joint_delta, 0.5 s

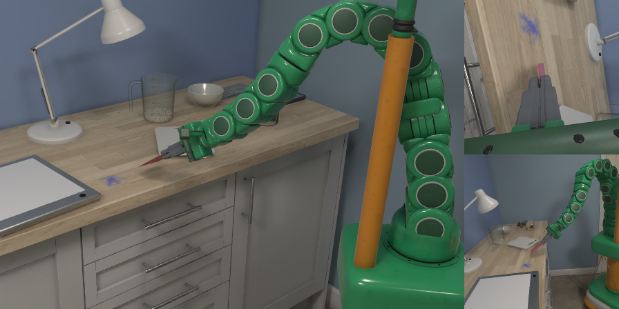R joints -83 6 3 33 21 -10 87, 181 672 89, 25 80 -55, 41 43 80, 2. Camera -1338 376 793, 91 7 -41, 10 -99 5

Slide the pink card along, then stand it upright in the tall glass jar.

R601475452479634577534498
